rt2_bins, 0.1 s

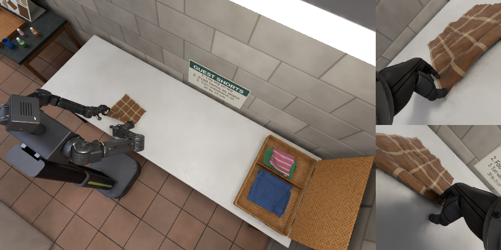R 387 -99 12, 0 4 -100, 100 0 0, 21, tips 13 18 104, 12 66 104, 5 37 62, -8 34 55, -18 33 50. L 391 131 12, 1 -4 -100, -100 0 -1, 17, tips 13 -20 104, 12 -62 105, 5 -36 62, -9 -34 55, -18 -34 49. Base. Camera 147 -751 1583, 30 16 -94, 53 -85 3

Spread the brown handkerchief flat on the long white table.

0 127 127 128 128 128 128 145 129 126 128 129 129 128 128 128 128 128 128 128 128 128 128 127 128 128 128 128 128 158 128 129 128 128 128 128 128 128 128 128 128 128 128 128 128 128 128 128
